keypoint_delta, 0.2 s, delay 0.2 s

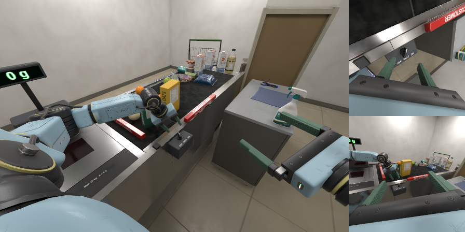R 209 215 233, -39 10 91, 85 -35 40, 110. L -5 447 520, 42 87 24, 85 -47 22, 58. Camera 553, 0 59 80, 100 0 0

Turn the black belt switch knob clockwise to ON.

R500500500 L513474468500492533460506522
